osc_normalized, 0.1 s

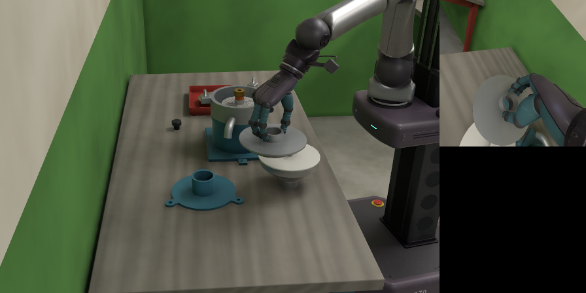R 584 358 192, -1 0 -100, 95 30 0, 40, tips 16 19 124, 24 75 125, 6 74 125, -10 42 56, -22 42 51. Base. Camera 996 1455 784, -22 -85 -48, -97 25 0

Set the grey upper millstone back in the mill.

[-0.003, -0.136, 0.049, 0.005, -0.002, -0.026, 0.47, 0.000, 0.000, 0.000, 0.000, 0.000, 0.000, 0.000, 0.000, 0.000, 0.000, 0.000, 0.000, 0.000, 0.000, 0.000, 0.000, 0.000, 0.000]
